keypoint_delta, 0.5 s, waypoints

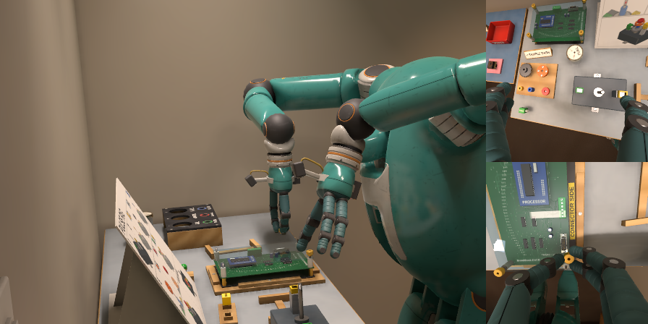R 60 503 1827, -2 100 -2, -16 1 99, 6, tips 0 -12 145, 12 11 147, -12 11 146. L 95 398 1296, -38 87 -29, -20 23 95, 126, tips 0 84 140, 12 -83 141, -12 -83 141. Base. Camera 600, -1 18 98, 100 7 0

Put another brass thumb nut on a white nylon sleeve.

R532509498508501509505501497t500505498i500496498m500496499 L500500500t500500500i500501499m500500500 B500500500
